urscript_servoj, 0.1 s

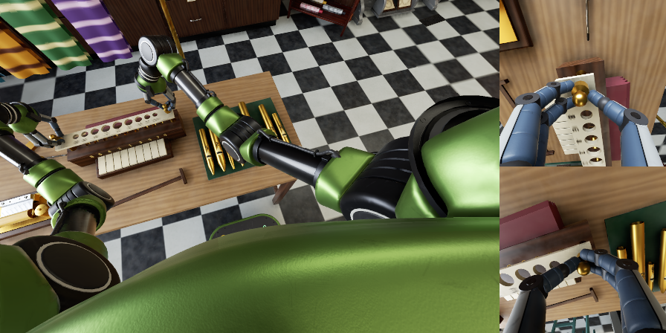R joints -29 48 64 30 -84 133, 649 163 152, 1 0 -100, -16 -99 0, 5, tips 0 -12 142, 12 5 143, -12 15 145. L joints 37 39 79 29 -89 139, 621 556 144, -1 0 -100, 98 -20 -1, 13, tips 0 15 143, 12 -20 146, -12 -10 145. Torso joints 551. Base. Head -16 68. Camera 90 -14 751, 35 -10 -93, -28 -96 0
servoj([-0.5145, 0.8297, 1.1150, 0.5289, -1.4694, 2.3138]) # right
rq_move(246) # right
set_thumb([0.000, -0.012, 0.142]) # right
set_index([0.012, 0.005, 0.143]) # right
set_middle([-0.012, 0.015, 0.145]) # right
servoj([0.6400, 0.6778, 1.3774, 0.4984, -1.5538, 2.4230]) # left
rq_move(228) # left
set_thumb([0.000, 0.015, 0.143]) # left
set_index([0.012, -0.020, 0.146]) # left
set_middle([-0.012, -0.010, 0.145]) # left
set_torso([0.551])
set_base([0.000, 0.000, 0.0000])
set_head([-0.2795, 1.1896])

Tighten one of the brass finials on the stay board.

servoj([-0.5118, 0.8315, 1.0959, 0.5549, -1.4825, 2.2737]) # right
rq_move(195) # right
set_thumb([0.000, -0.025, 0.146]) # right
set_index([0.012, 0.024, 0.147]) # right
set_middle([-0.012, 0.023, 0.147]) # right
servoj([0.6439, 0.6770, 1.3818, 0.4936, -1.5432, 2.4432]) # left
rq_move(219) # left
set_thumb([0.000, 0.018, 0.143]) # left
set_index([0.012, -0.023, 0.146]) # left
set_middle([-0.012, -0.012, 0.145]) # left
set_base([0.000, 0.000, -0.0001])
